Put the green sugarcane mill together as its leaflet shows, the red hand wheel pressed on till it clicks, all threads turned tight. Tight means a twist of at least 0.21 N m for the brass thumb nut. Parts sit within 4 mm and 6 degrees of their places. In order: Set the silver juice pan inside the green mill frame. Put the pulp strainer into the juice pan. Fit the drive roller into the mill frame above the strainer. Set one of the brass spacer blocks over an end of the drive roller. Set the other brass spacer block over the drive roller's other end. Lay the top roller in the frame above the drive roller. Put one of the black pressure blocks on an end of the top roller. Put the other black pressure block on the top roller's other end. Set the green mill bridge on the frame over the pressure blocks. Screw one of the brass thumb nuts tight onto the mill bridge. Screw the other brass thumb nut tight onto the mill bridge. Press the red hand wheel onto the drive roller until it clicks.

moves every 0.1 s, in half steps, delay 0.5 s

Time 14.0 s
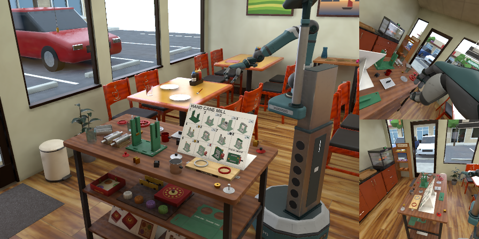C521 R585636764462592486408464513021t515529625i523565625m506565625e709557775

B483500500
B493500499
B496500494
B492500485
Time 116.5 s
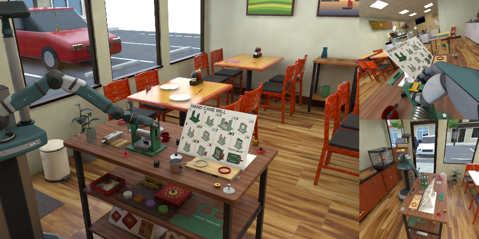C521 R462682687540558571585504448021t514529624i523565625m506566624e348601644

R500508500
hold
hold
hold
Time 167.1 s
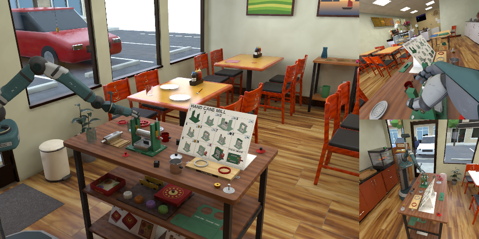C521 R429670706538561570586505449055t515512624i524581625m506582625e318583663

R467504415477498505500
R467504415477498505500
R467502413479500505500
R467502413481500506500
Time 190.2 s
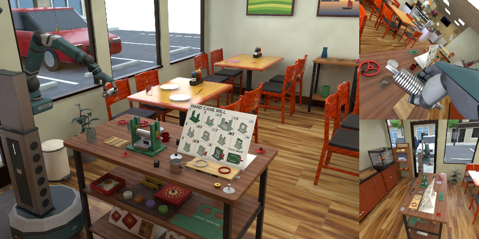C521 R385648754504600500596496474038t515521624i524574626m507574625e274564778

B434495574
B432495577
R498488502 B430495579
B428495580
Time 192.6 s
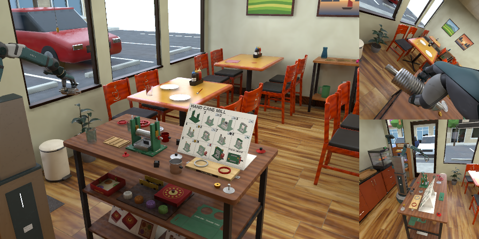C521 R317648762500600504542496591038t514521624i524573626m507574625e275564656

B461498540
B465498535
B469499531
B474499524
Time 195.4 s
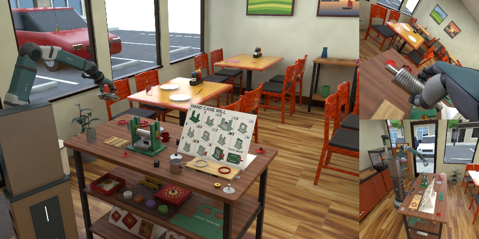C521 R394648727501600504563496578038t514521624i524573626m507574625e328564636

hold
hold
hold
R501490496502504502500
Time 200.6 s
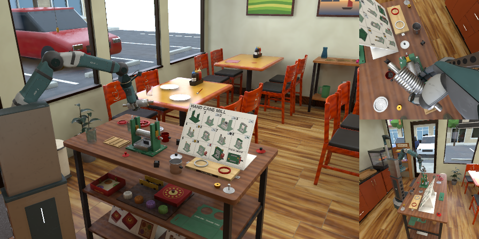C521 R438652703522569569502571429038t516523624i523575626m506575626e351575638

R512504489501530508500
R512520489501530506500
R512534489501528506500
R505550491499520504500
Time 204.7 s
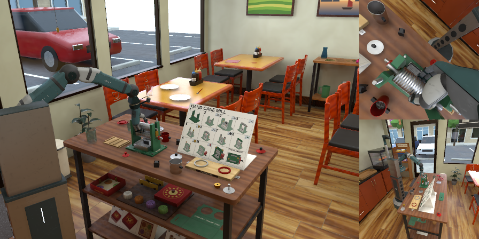C521 R446686699541574553459567438038t515522624i524575626m506575625e365593647

hold
hold
R498492498
R496492497
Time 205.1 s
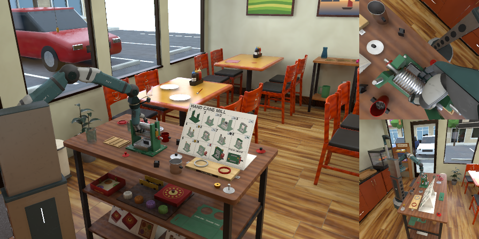C521 R446686699541574553459567438038t515522624i524575626m506575625e365593646

hold
hold
hold
R498498498t503536487i498479495m499481494
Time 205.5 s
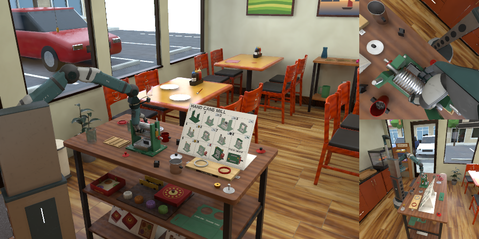C521 R446686699541574553459567438038t515522624i524575626m506575625e365593646

Rt501514497i499492499m500492498
Rt500499500i500501500m500501500
Rt500497500i500503500m500503500
Rt500496500i500505500m500504500
Rt500487499i500510499m500510499
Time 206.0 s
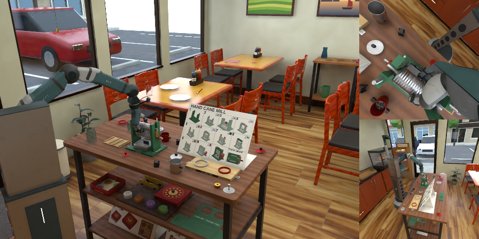C521 R446686699541574553459567438038t515522624i524575626m506575625e365593646

hold
Rt500493500i500502500m500503500
Rt500500501i500497500m500498500
hold
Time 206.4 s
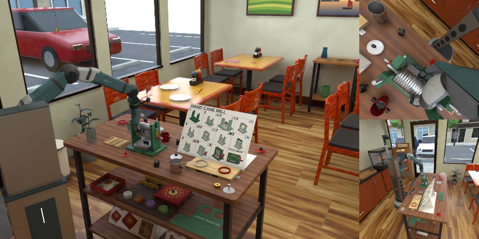C521 R446686699541574553459567439044t515519624i524578626m506578626e365593646

Rt500502500m500498500
hold
Rt500501500
hold
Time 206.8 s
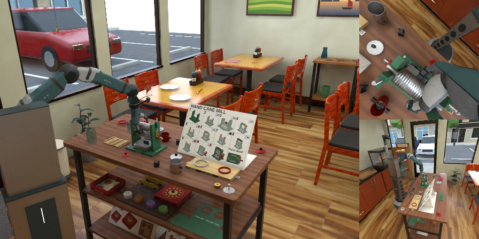C521 R446686699541574553459567439062t515508624i524585625m506585625e365593646

hold
R500500502
R502502502
R502502502
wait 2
R495494493
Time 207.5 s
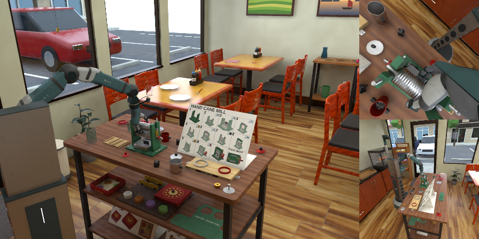C521 R446686699541574553459567439056t515511625i524582625m506583625e365593646

R488486484500502500500t500505500i500495500m500495500
R481474475
R474470470i500495500m500495500
R466478471t500504500i500496500m500496500
R459488472t501510498i500495499m500495499
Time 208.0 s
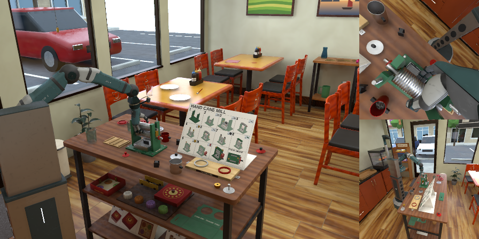C521 R446686699541574553459567438056t515511625i524582625m506582625e365592646

R457496472t500502500i500499500m500499500
R457498472t501511498i499494499m500494499
R450500467500498500500t499497501i500501501m500501501
R442502464500494500500
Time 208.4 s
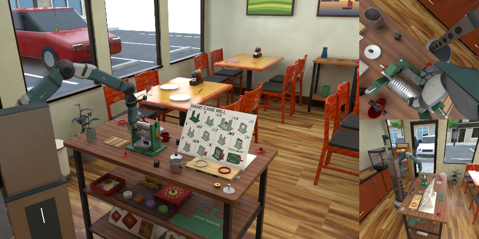C521 R441681693542574553459567439046t515516625i524577625m506577625e360584642

R444502466500486498500
R453504474501478494500t500497500
R472506484501474492500
R487506494499470492500
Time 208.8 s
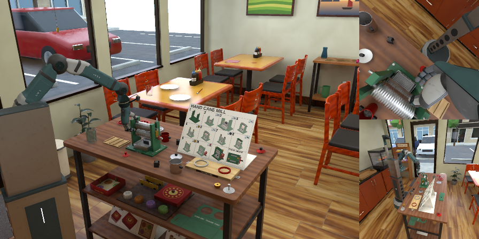C521 R431680687542574553459568439033t516524624i523572625m506572625e353577638

R496504499499470492500
R496504499499470492500
R496504499499470490500
R498506502499470490500
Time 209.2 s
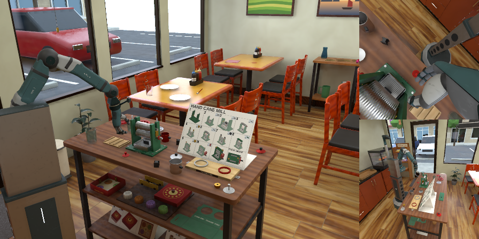C521 R421681681537571559471570434041t515518624i524575626m506575626e346571633

R498506502497470490500
R498506502497470490500
R496504501497470490500
R498502502497470490500
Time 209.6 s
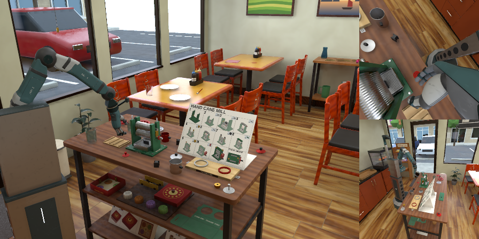C521 R420682682528570566491570429042t515518624i524575626m506575626e345570632

R498504502497472490500
R498504502498472488500
R496504501498472488500
R496504501496470487500
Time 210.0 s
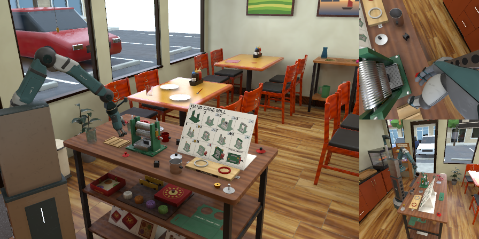C521 R419683682518569570513569429042t515518624i524575626m506575626e345569632

R497504504495470489500
R497504504495472489500
R496504503496472487500
R496504503494472487500
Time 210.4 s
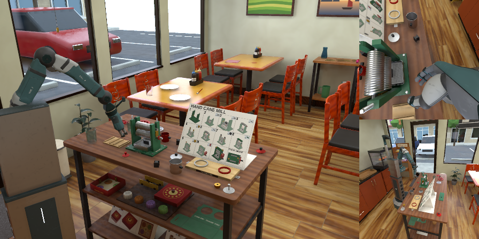C521 R418684683508570571533565432042t515518624i524575626m506575626e345569631

R496504503494472487500
R497504504494472487500
R497502504494472487500
R496504503494472487500
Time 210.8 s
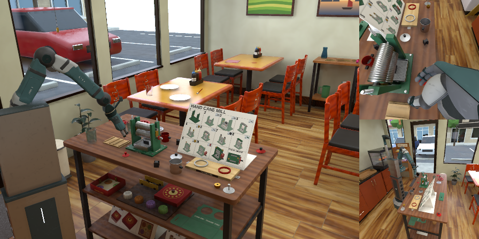C521 R417685683499572569553559439042t515518624i524575626m506575626e345569631

R496504503492472487500
R495504505492472487500
R495502505492472485500
R495502505492472485500
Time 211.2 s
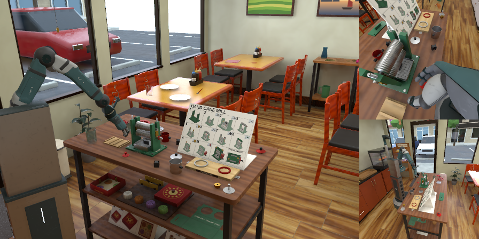C521 R416686684492576565570551449042t515518624i524575626m506575626e345569631

R496504503492472485500
R496504503492474487500
R495504505492474487500
R495502505490472485500
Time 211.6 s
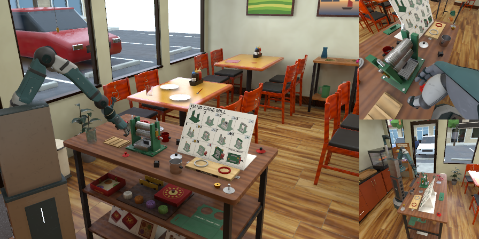C521 R415687684487580558584540463042t515518624i524575626m506575626e345569631

R495504505490472485500
R495504505490474485500
R493504505490474485500
R493502505490474485500
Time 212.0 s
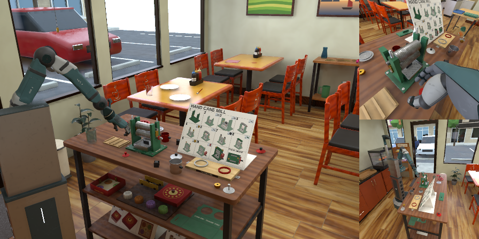C521 R414688685485585550593529479042t515518624i524575626m506575626e345569632

R493502505490474485500
R493504505490474485500
R493504505490474485500
R493504505490474485500
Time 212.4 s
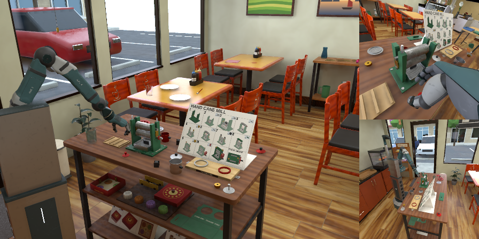C521 R413689685486590540598517497042t515518624i524575626m506575626e345569632

R493504505488474484500
R493504505488474482500
R493504505490476483500
R491504505488476482500
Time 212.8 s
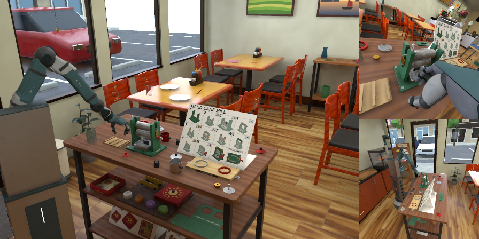C521 R412690686490595531599506515042t515518624i524575626m506575626e344569633

R491504505488476482500
R493504505488476482500
R493504505488476482500
R491504505486476482500
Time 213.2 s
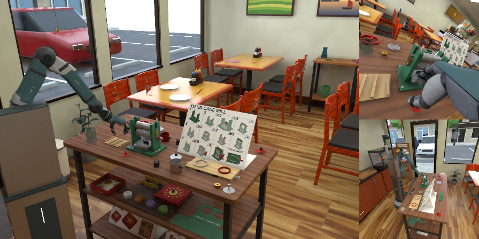C521 R411691686497598521594496533042t515518624i524575626m506575626e344570634

R491506505486476482500
R491506505488476482500
R491506505488478482500
R491504505486478482500
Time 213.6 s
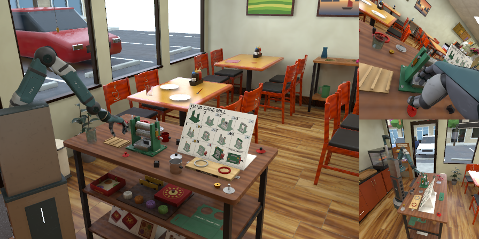C521 R410691687507599513585488550042t515518624i524575626m506575626e344570635

R491504505487476480500
R493504505487478480500
R493506505487478480500
R492506503487478480500
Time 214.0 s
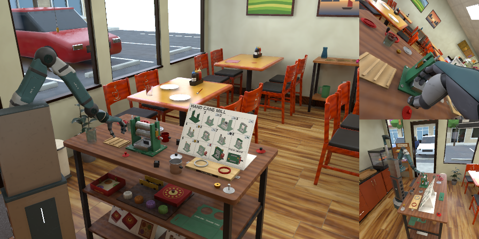C521 R408693688519598505573482566042t515518624i524575626m506575626e344570636

R490506503487478480500
R492506503487478480500
R492506503487480480500
R492508503487480480500
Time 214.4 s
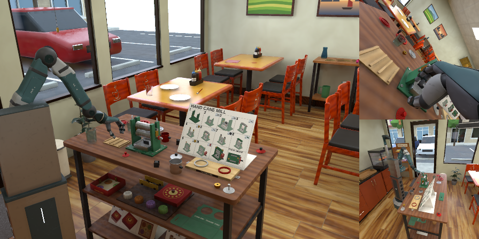C521 R408693688532595500558480579042t515518624i524575626m506575626e344571637

R491506505487480478500
R491506505487480478500
R492506503487480478500
R492508501487480478500
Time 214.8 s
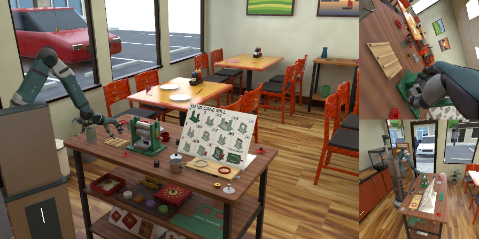C521 R406694689546589497542481589042t515518624i524575626m506575626e344572639

R492508503487482478500
R494506503487482478500
R494506501485482478500
R492508501487482478500
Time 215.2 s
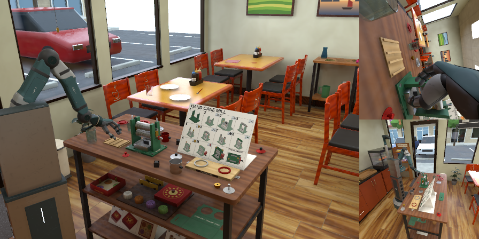C521 R405695689560580497525485596042t515518624i524575626m506575626e345573641

R494506501490486483500
R496504501492490487500
hold
hold
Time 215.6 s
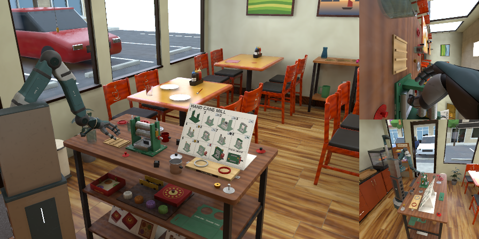C521 R404697690573569498510493599042t515518624i524575626m506575626e346575644

hold
R500500500500500498500
hold
hold
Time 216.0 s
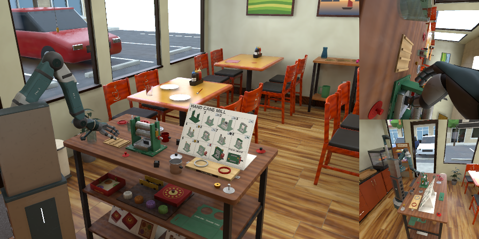C521 R403697690579561500502498600042t515518624i524575626m506575626e347577646

R500500500498500500500
hold
R500500500500500500500
hold
B494500500
B482500500
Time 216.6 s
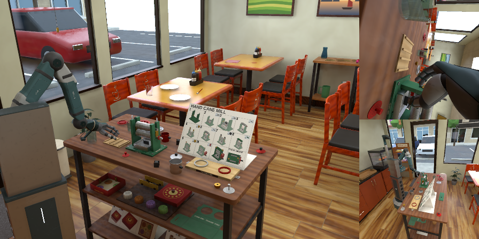C521 R403697690580560500501498600042t515518624i524575626m506575626e347577646

B469500500
B458500500
B449500500
B442500501
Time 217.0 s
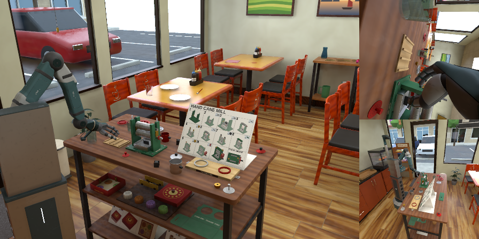C521 R404697690580560500501499600042t515518624i524575626m506575626e348577646

B437500501
B435500500
B434500500
B437500500
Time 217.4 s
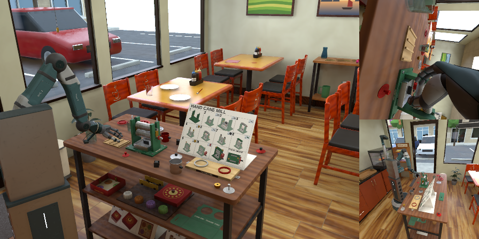C521 R414697676580560500501499600042t515518624i524575626m506575626e358577632

B443500500
B451500500
R497500504 B461500501
B472500500
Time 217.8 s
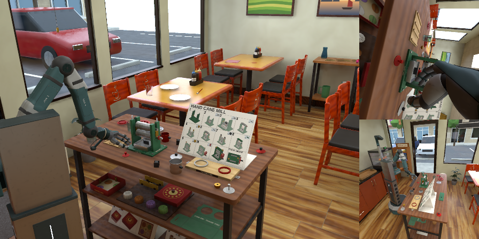C521 R430697654580560500501499600042t515518624i524575626m506575626e374577610

B485500500
hold
hold
hold
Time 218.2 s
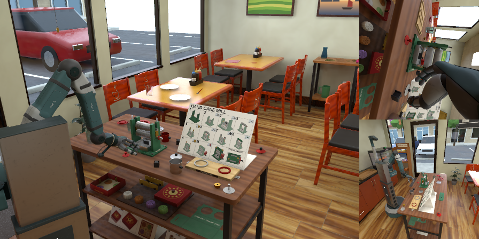C521 R442697637580560500501498600042t515518624i524575626m506575626e386577593

hold
R511506508
R522512517500502502500
R537520527499504506500
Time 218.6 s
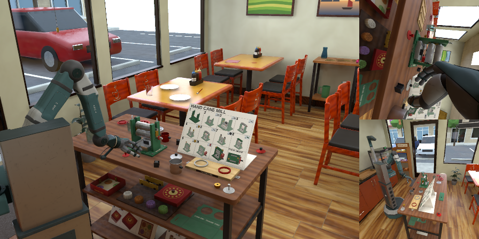C521 R444697634580560500501499600042t515518624i524575626m506575626e389577590

R544524532501504506500
R539522527501504506500
R526514520
R513506512
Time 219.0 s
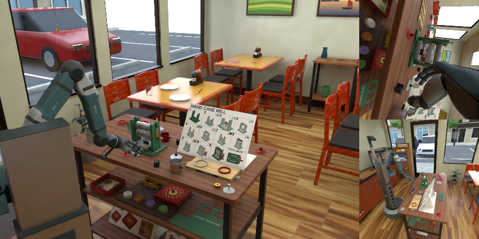C521 R447698636580561500501499600042t515518624i524575626m506575626e390579591

R505504505
R502502502500500500500
hold
hold
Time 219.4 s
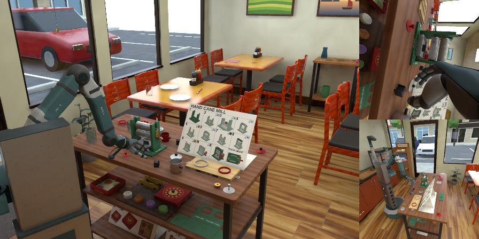C521 R455703641577564498504498600042t515518624i524575626m506575626e394583594

R512508502500500498500
R526520501499502496500
R540532501497502494500
R544536504497500492500
R536540503497500494500
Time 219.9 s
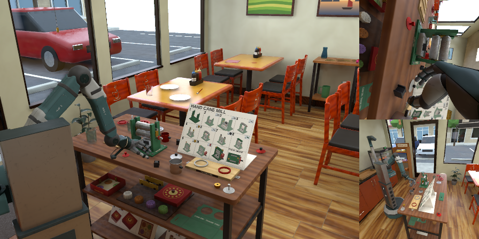C521 R455704642577564498504498600042t515518624i524575626m506575626e394584594

R524540501499500496500
R512532500
R504524501
R500516500500500500500
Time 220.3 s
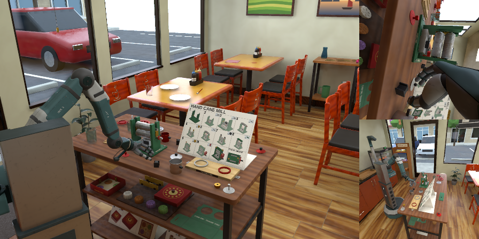C521 R462708642579561496505500600042t515518624i524575626m506575626e400591597

hold
hold
Rt500506500i500493500m500494500
Rt500512500i500487500m500488500
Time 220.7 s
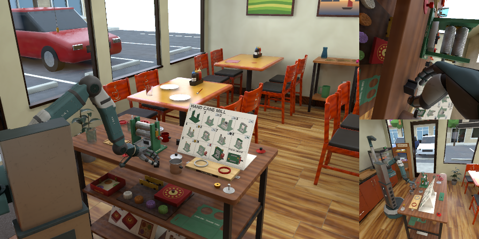C521 R466716643581559495505501600042t515518624i524575626m506575626e404598599

Rt500512500i500487500m500487500
Rt500510500i500493499m500494499
Rt500500499m500499499
Rt501509497i499494498m500496498
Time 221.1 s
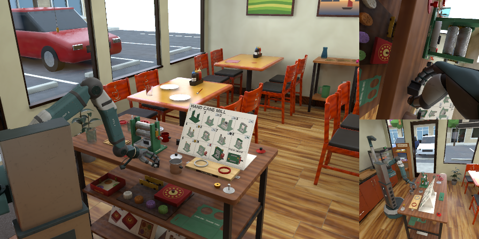C521 R466717643581559495505501600042t515518624i524575626m506575626e404599599

Rt502518494i498490497m500491497
Rt503524492i498488496m500489496
hold
Rt502523493i498487496
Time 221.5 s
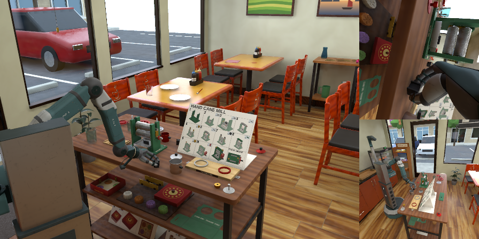C521 R466717643581559495505501600023t515526625i524564626m506565626e404599599

hold
hold
hold
R500484500
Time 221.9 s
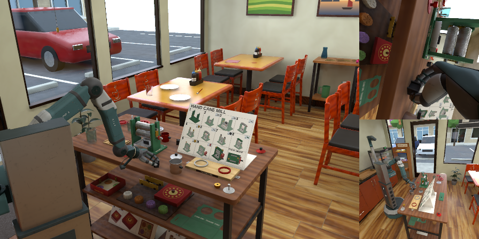C521 R466717643581559495505501600021t515528624i524563625m507564625e404599599

R500466500
R502446502
R507428507
R516410514
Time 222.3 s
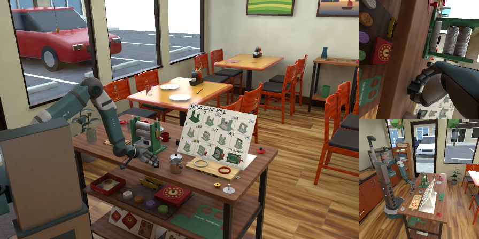C521 R466717643581559495505501600021t515528624i524563626m507564625e404599599

R524402519
R529398522
R531396524
R531394526
